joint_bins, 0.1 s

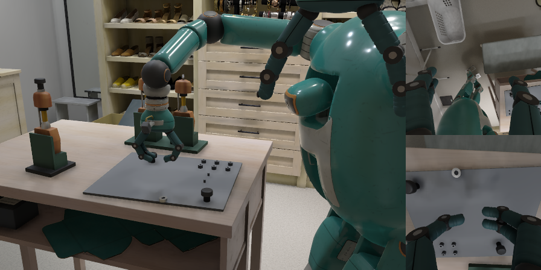R joints 101 47 -97 89 99 -69 79, 503 -121 83, 0 0 -100, 95 -33 0, 28, tips 0 -23 129, 12 22 131, -12 22 131. L joints 107 113 -67 111 -62 111 -7, 301 437 380, -1 0 -100, 82 -58 -1, 126, tips 0 75 145, 12 -74 147, -12 -74 147. Torso joints 473. Base. Camera 485 837 466, -10 -95 -31, -99 10 0

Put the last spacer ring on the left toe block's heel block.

125 118 129 123 125 130 128 56 128 128 128 128 128 128 128 128 128 128 128 128 128 128 128 128 255 128 128 128 128 128 128 128 128 128 128 128 128 128
